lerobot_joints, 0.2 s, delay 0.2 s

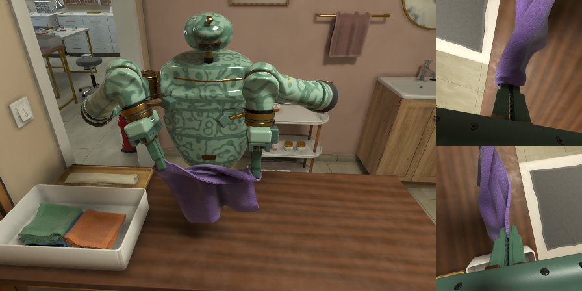R joints 100 18 -55 72 128 -127 5, 593 -72 296, 17 35 -92, 98 0 18, 3. L joints 112 26 -79 75 135 -128 5, 592 156 279, 19 0 -98, -98 -1 -19, 4. Torso joints 295. Base. Camera 1153 99 686, -86 -5 -51, -6 100 0
{"right_j1.pos": 99.5, "right_j2.pos": 17.8, "right_j3.pos": -54.6, "right_j4.pos": 72.0, "right_j5.pos": 128.1, "right_j6.pos": -126.5, "right_j7.pos": 5.3, "right_grip.pos": 3, "left_j1.pos": 112.3, "left_j2.pos": 25.5, "left_j3.pos": -79.1, "left_j4.pos": 74.8, "left_j5.pos": 134.6, "left_j6.pos": -127.8, "left_j7.pos": 5.4, "left_grip.pos": 4, "t1.pos": 295.0, "forward.pos": 0.0, "left.pos": 0.0, "turn_left.pos": 0.0}

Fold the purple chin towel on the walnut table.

{"right_j1.pos": 98.9, "right_j2.pos": 16.7, "right_j3.pos": -54.2, "right_j4.pos": 68.5, "right_j5.pos": 126.6, "right_j6.pos": -126.4, "right_j7.pos": 2.5, "right_grip.pos": 2, "left_j1.pos": 111.1, "left_j2.pos": 24.4, "left_j3.pos": -78.8, "left_j4.pos": 71.0, "left_j5.pos": 133.3, "left_j6.pos": -127.8, "left_j7.pos": 3.1, "left_grip.pos": 3, "t1.pos": 295.0, "forward.pos": 0.0, "left.pos": -0.1, "turn_left.pos": 0.0}
